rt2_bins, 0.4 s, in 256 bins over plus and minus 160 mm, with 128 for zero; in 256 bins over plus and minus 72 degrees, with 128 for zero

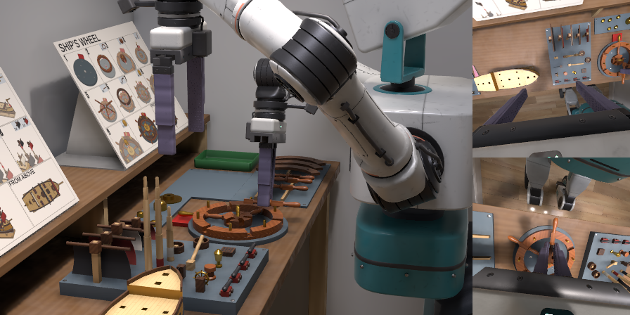R 339 -97 58, 0 25 -97, 1 97 25, 12. L 380 290 289, 0 0 -100, 0 -100 0, 128. Base. Camera 1 1392 584, 25 -93 -27, -97 -26 -1

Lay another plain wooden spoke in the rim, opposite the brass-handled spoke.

0 127 132 115 129 128 128 255 128 128 128 128 128 128 0 128 128 128
